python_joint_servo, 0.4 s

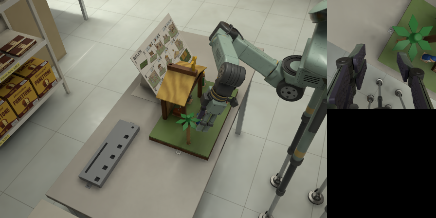R joints 3 117 -64 110 -77 102 -98, 489 379 265, 32 16 -93, 51 -86 3, 49. Torso joints 603. Base. Camera 238 1056 1142, 35 -57 -74, -89 -45 -7
arm.servo_j([0.046, 2.038, -1.120, 1.911, -1.340, 1.779, -1.718])
arm.gripper.move(0.049)
torso.move(0.603)
base.move(0.000, 0.000, 0.000)

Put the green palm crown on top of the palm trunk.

arm.servo_j([-0.295, 2.062, -1.233, 1.758, -1.384, 1.822, -1.569])
arm.gripper.move(0.060)
